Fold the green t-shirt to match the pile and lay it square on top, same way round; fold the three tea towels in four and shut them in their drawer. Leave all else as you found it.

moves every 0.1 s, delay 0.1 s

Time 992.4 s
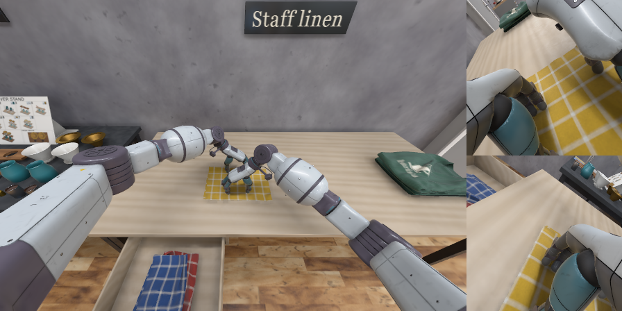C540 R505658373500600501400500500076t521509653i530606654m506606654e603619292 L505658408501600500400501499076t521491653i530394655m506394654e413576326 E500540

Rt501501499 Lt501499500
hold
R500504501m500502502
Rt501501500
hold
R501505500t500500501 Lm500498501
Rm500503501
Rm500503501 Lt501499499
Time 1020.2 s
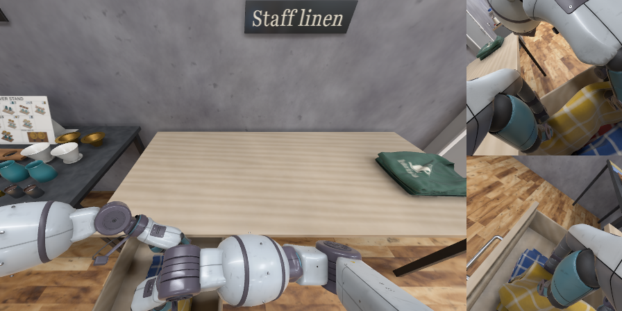C540 R447657268511599500401511500000t521553651i525573654m506570653e574636286 L447657302511599500401511500000t523448651i528429654m507435652e332558247 E500540

R484503500500500499500 L484503500500500499500
R485503500500500499500 L485503500
R486504500500500499500 L486505499499500499500
R488505500500500499500e487499503 L489505500
R492505500 L492504501500500499500
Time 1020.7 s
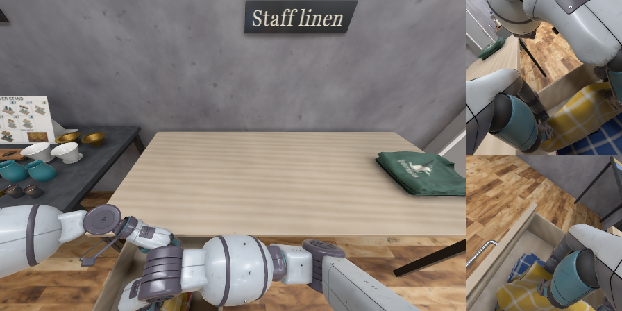C540 R439659268513599500401513500000t521552651i525573654m506570653e565637287 L440659302513599500401513500000t523448651i528429654m507435652e331556242 E500540

R495503500 L494503501
R497502500500500500500
R499500500
hold
hold
hold
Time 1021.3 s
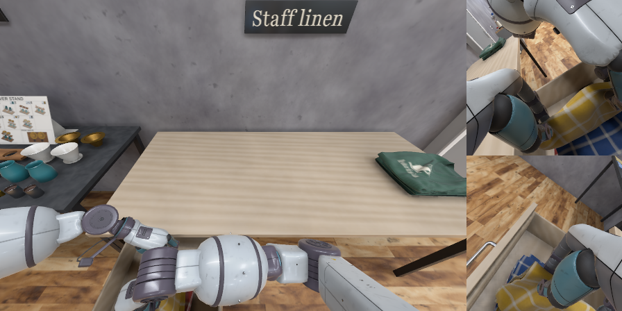C540 R438660268513599500401513500000t521552651i525573654m506570653e564637287 L438660302514599500401514500000t523448651i528429654m507435652e330556241 E500540

R499501500 L499501500
R497502500500500499500 L497503500500500499500
R496503499 L495504500
R495504499500500499500 L495504500500500499500
R495504499500500499500 L495503500
R496504500500500499500 L495504501500499499500
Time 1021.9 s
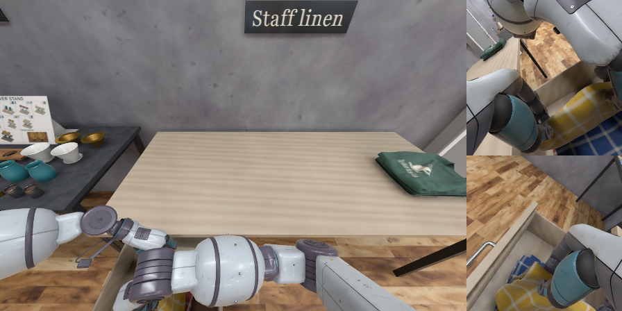C540 R436661268515599500401515500000t521552651i525573654m506570653e561637287 L436661302515599500401515500000t523448651i528429654m507435652e330556240 E500540

R496504500500500499500 L495504501
R496504500 L496504500500500499500
R496503499500500499500 L496504500
R495504499 L495504500500500499500
R495504500500500499500 L495504500
